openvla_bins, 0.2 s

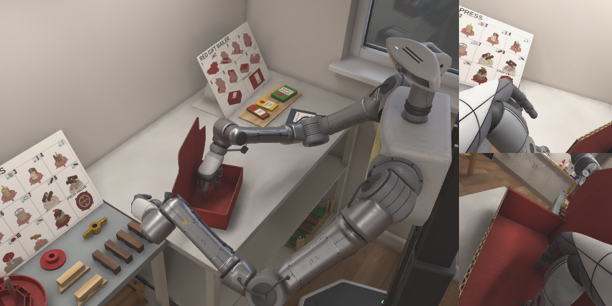R -67 137 1762, -2 77 64, -58 51 -63, 35, tips 13 16 135, 16 88 136, 7 47 80, -11 44 72. L -231 152 1541, 31 -4 95, 92 25 -29, 31, tips 13 -18 134, 16 -83 135, 7 -47 80, -11 -43 71. Base. Camera 1257, 1 -77 -64

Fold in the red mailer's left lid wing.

128 128 128 128 128 128 91 129 130 128 129 126 128 128 128 128 128 128 128 145 127 130 128 126 126 77 128 128 128 128 128 128 128 128 128 128 128 128 128 128 128
